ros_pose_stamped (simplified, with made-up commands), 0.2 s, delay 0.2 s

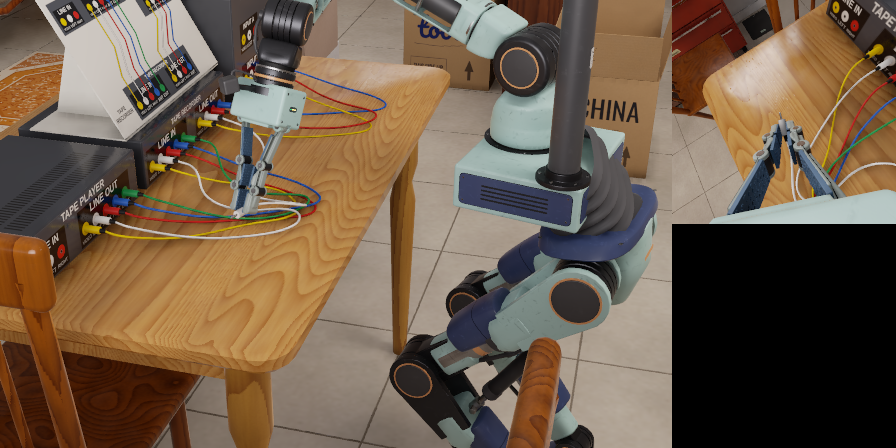R 322 463 859, 5 43 -90, 99 -11 0, 11. Base. Camera -494 1634 1571, 43 -77 -47, -88 -48 -1
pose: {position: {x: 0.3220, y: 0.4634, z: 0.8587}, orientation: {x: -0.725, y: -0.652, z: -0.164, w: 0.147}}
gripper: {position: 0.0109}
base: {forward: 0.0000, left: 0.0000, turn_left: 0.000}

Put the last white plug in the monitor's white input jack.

pose: {position: {x: 0.3702, y: 0.3556, z: 0.8576}, orientation: {x: -0.783, y: -0.583, z: -0.173, w: 0.129}}
gripper: {position: 0.0062}
